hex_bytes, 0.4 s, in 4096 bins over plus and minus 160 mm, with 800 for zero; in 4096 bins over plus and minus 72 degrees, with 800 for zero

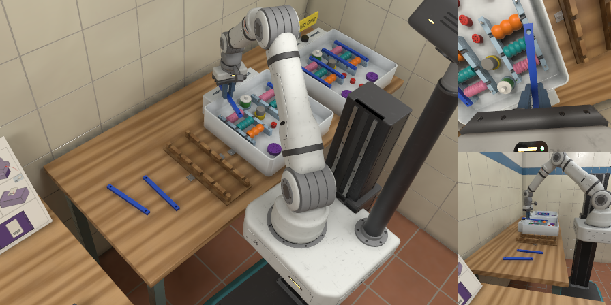R 70 1117 1262, -1 100 -1, -91 -1 -41, 13. Base. Camera 1255, 5 75 66, 100 -7 0

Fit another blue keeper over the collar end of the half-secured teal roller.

88935582380380A694FFF800800800
